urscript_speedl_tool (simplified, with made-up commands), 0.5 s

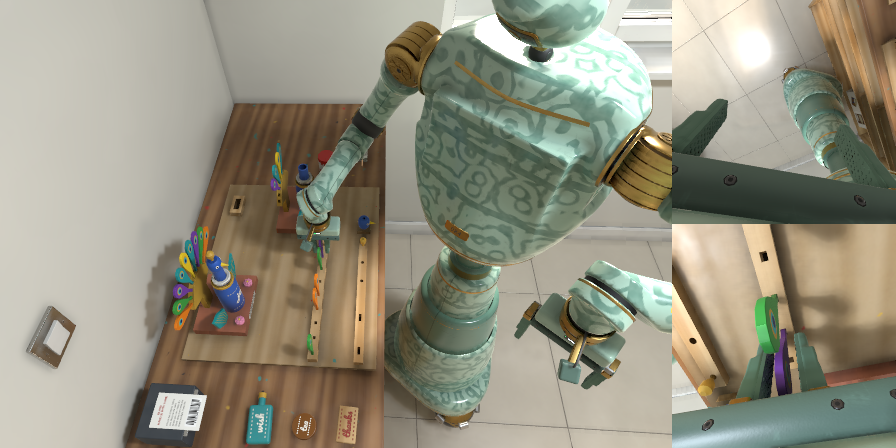R -94 1048 700, 0 100 1, -100 0 7, 23. L 321 740 270, 0 100 0, -70 0 71, 110. Base. Camera 1126, -4 80 60, 100 5 0

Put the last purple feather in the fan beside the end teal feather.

right: speedl(in_tool([-0.001, -0.001, -0.027, 0.00, 0.00, 0.00]), a=5)
right: rq_move(249)
left: speedl(in_tool([0.000, 0.000, 0.000, 0.00, 0.00, 0.00]), a=5)
left: rq_move(0)
set_base([0.000, 0.000, 0.000])
